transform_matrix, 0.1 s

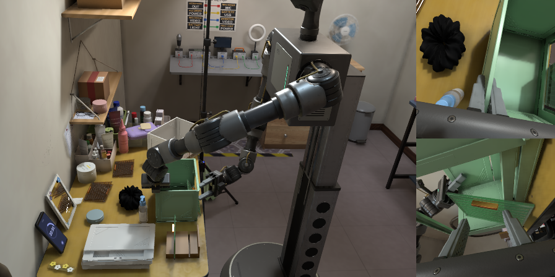R 415 4 70, 77 63 1, -1 3 -100, 56. L 607 64 129, 0 -50 -86, -100 0 0, 5. Base. Camera 563 1319 1091, -11 -86 -49, -99 10 5
right matrix: 0.633 -0.011 0.774 0.415 -0.773 0.033 0.633 0.004 -0.032 -0.999 0.013 0.070; gripper: 0.056
left matrix: 0.002 -1.000 0.003 0.607 -0.865 -0.003 -0.502 0.064 0.502 -0.001 -0.865 0.129; gripper: 0.005
base: 0.000 0.000 0.000

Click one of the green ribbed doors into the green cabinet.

right matrix: 0.633 -0.010 0.774 0.415 -0.774 0.033 0.633 0.004 -0.032 -0.999 0.013 0.070
left matrix: 0.002 -1.000 0.003 0.607 -0.865 -0.003 -0.503 0.064 0.503 -0.002 -0.865 0.129; gripper: 0.033
